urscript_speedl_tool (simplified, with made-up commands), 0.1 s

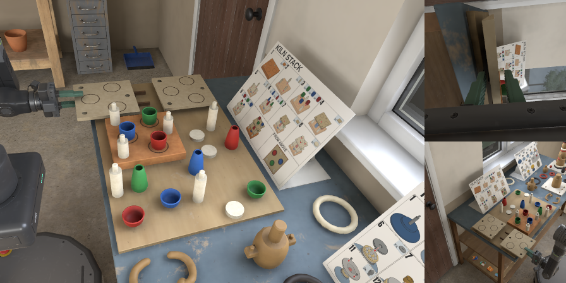R -370 692 939, 96 -1 29, -1 -100 0, 28. Base. Camera 724, 8 66 75, 99 -13 0

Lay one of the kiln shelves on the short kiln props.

speedl(in_tool([0.057, 0.007, 0.024, 0.00, -0.17, -0.01]), a=5)
rq_move(190)
set_base([0.000, 0.000, 0.00])
